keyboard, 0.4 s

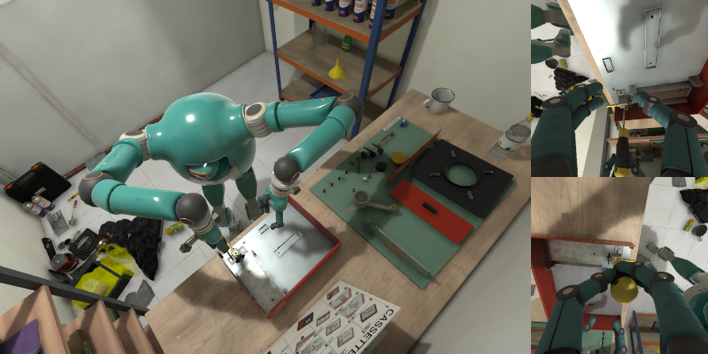R -250 778 281, -3 100 -1, -76 -1 65, 11, tips 0 -13 144, 12 5 145, -12 25 147. L -98 830 381, -32 93 -17, 44 -1 -90, 46, tips 0 32 145, 12 -31 147, -12 -31 146. Base. Camera 972, -11 83 54, 99 13 0

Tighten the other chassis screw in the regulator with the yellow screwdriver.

R> d1 w2 k1 e48 x11 thumb 0 9 -7 index 0 -8 -3 middle 0 -6 -7 L> x1
